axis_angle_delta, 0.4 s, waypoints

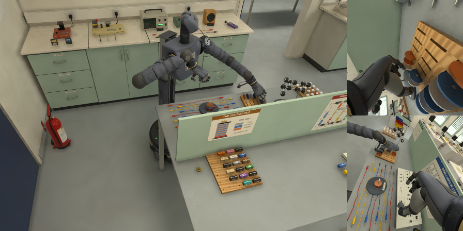R 358 -210 349, -6 9 -99, 84 54 0, 40, tips 15 9 116, 15 85 117, 7 43 74, -10 40 66, -22 39 60. L 655 279 73, 47 51 -72, -74 68 0, 38, tips 15 -10 125, 15 -83 125, 6 -44 74, -10 -40 66, -21 -39 59. Base. Camera 1008 -1283 1238, -45 56 -70, 76 65 3

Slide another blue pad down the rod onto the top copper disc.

right position: 0.0 0.0 0.0; gripper: 4.0; thumb: 0.0 0.0 0.0; index: 0.0 0.1 0.1; middle: 0.0 0.0 0.0; ring: 0.0 0.0 0.0; little: 0.0 0.0 0.0
left position: 0.0 0.0 -2.8; gripper: 3.9; thumb: 0.0 0.0 0.0; middle: 0.0 0.0 0.0; ring: 0.0 0.0 0.0; little: 0.0 0.0 0.0
